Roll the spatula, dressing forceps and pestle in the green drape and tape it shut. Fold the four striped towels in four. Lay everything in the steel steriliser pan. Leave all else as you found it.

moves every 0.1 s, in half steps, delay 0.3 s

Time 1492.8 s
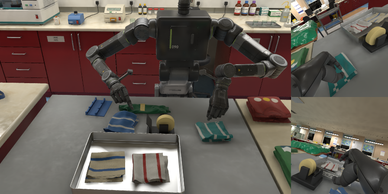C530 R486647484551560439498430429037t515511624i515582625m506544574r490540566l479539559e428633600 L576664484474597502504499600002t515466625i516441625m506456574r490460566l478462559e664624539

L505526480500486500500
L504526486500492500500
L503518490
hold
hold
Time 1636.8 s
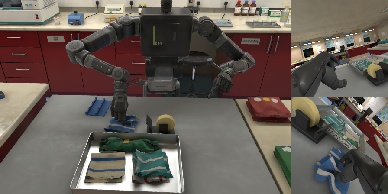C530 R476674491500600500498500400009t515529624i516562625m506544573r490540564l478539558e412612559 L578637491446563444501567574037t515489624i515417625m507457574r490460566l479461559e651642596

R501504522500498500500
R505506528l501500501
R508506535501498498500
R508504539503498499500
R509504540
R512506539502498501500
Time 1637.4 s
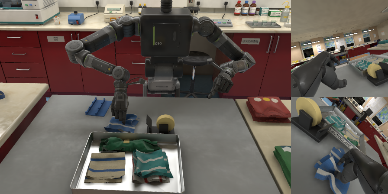C530 R477674494500600499499499400010t515529624i516563625m506544573r490540565l479539558e411612561 L578637491446563444501567574037t515489624i515417625m507457574r490460566l479461559e651642596

R513506537501496498500
R513504537
R516506537503496499500
R518506533
R517504531502496501500
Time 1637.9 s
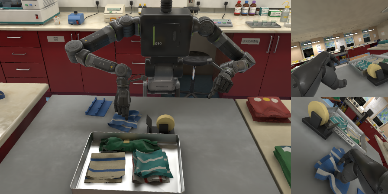C530 R479674502500600499501499400010t515529624i516564625m506544573r490540565l479539559e409613564 L578637491446563444501567574037t515489624i515417625m507457574r490460566l479461559e651642596

R520504530
R525506528
R528506528503496499500
R531504527
R530504524502496501500
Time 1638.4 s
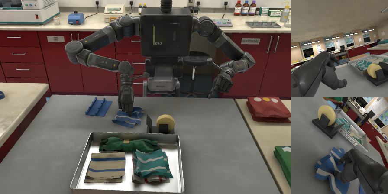C530 R483674510500600500503500400010t515529624i516564625m506544573r490540565l479539559e409614564 L578637491446563444501567574037t515489624i515417625m507457574r490460566l479461559e651642596

R533504523500496500500
R534504524
R534504524503496499500
R535504523503496499500
R535504523500496500500
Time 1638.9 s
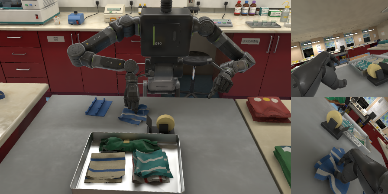C530 R491674516500600499506499400010t515528624i516563625m506544573r490540565l479539559e413618561 L578637491446563444501567574037t515489624i515417625m507457574r490460566l479461559e651642596

R535504523500496500500
R534504524
R533504523502496501500
R531504522502494501500
R531504522
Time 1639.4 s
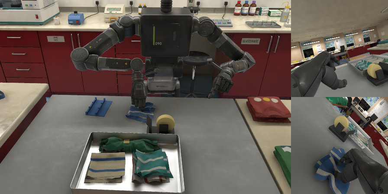C530 R499674521500600499509499400010t515528624i516563625m506544573r490540565l479539559e418622557 L578637491446563444501567574037t515489624i515417625m507457574r490460566l479461559e651642596

R530504524501496498500
R532504525501496498500
R531504522502494501500
R531504522502494501500
R533504523
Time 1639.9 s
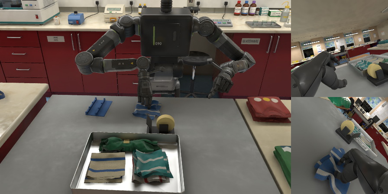C530 R507674526500600500512500401010t515528624i516563625m506544573r490540565l479539559e424626554 L578637491446563444501567574037t515489624i515417625m507457574r490460566l479461559e651642596

R533504523501496498500
R533504523501494498500
R529504521
R526504519502496501500
R522504517
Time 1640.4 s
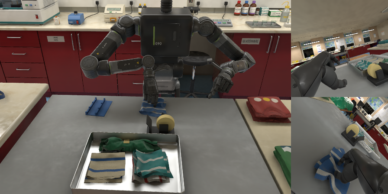C530 R514674531500600500516500401010t515528624i516563625m506544573r490540565l479539559e431630550 L578637491446563444501567574037t515489624i515417625m507457574r490460566l479461559e651642596

R518504513
R511504509500498500500
R506504506
hold
hold
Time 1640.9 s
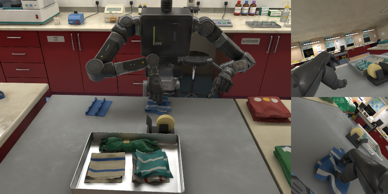C530 R521674535500600500518500402010t515528624i516563625m506544573r490540565l479539559e437633548 L578637491446563444501567574037t515489624i515417625m507457574r490460566l479461559e651642596

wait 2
R501504505
R504504509t500497501i499502501
R506504513t500494501i499507501m500500501r500500501
R507504516502498501500t500490500i499511500l500500501
R508504518t500494500i500508500m500500501
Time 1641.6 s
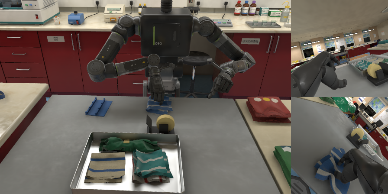C530 R522674536500600499519499402010t515528624i516563625m506544573r490540565l479539559e438634548 L578637491446563444501567574037t515489624i515417625m507457574r490460566l479461559e651642596

R510504519
R511504520t501494500i501508500
R511504520503498499500t501492501i501508500
R511502520t501494501i500504500
R510502519t501493501i500506501
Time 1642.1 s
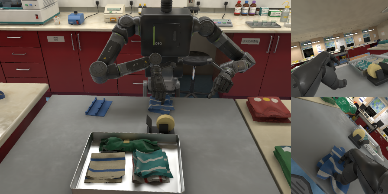C530 R524674539500600500520500402020t515523624i515572625m507544574r490540566l479539560e441636548 L578637491446563444501567574037t515489624i515417625m507457574r490460566l479461559e651642596

R508502518t501494501
R505504515t501495500
R504504509502498501500i501501500
R503504506t500501500i501500500
R500504504t500507499i501494499m500500499r500500499l500500499
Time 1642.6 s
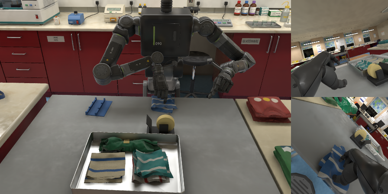C530 R527674544500600500520500402031t515515625i515580626m507544574r490540566l479539560e445639548 L578637491446563444501567574037t515489624i515417625m507457574r490460566l479461559e651642596

Rt500514498i501488498m500500497r500500497l500500497
Rt501517497i502484498
Rt501511498i501489499m500500497r500500497l501500497
Rt500503500i500497500m500500497r500500497
Rt499498501i499501501m500500497l501501498
